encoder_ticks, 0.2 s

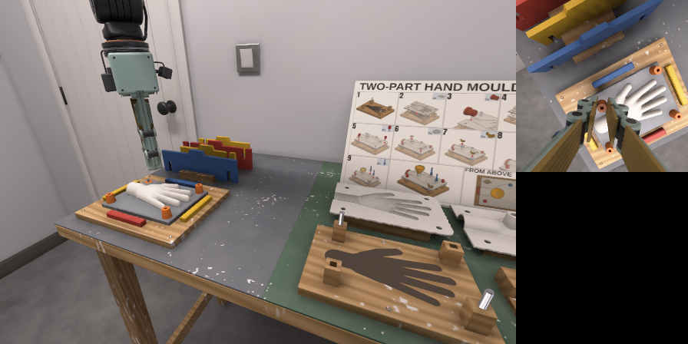R joints -18 42 99 -1 41 -87, 783 242 98, -2 -2 -100, -96 -27 2, 17. Torso joints 149. Camera 164 131 308, 88 -24 -41, -27 -96 -2
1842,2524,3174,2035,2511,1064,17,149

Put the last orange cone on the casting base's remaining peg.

1831,2549,3147,2043,2496,1068,0,149
